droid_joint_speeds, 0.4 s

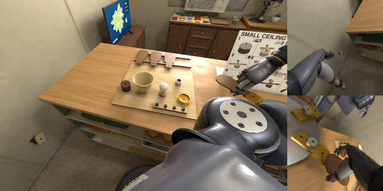R joints 83 133 -87 84 130 -104 -131, 90 -630 122, 20 -4 -98, 14 99 -1, 83, tips 15 -2 124, 24 95 126, 6 96 125, -10 42 57, -22 41 51. L joints 66 94 -38 138 86 -82 46, 380 331 222, 0 0 -100, -100 0 0, 96, tips 15 12 123, 21 -106 124, 4 -106 125, -13 -107 122, -28 -104 102. Torso joints 654. Base. Head -40 50. Camera 109 -49 503, 49 -41 -77, -64 -77 0

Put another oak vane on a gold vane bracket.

[-0.01, 0.00, 0.02, -0.01, 0.00, -0.01, 0.00, 0.08, 0.000, 0.000, 0.000, 0.000, 0.000, 0.000, 0.000, 0.000, 0.000, 0.000, -0.005, 0.014, 0.002, -0.003, 0.012, 0.00, 0.00, 0.00, 0.00, 0.00, 0.00, 0.00, 0.00, 0.000, 0.000, 0.000, 0.000, 0.000, 0.000, 0.000, 0.000, 0.000, 0.000, 0.000, 0.000, 0.000, 0.000, 0.000, 0.000, 0.000, 0.000, 0.000, 0.00, 0.00]
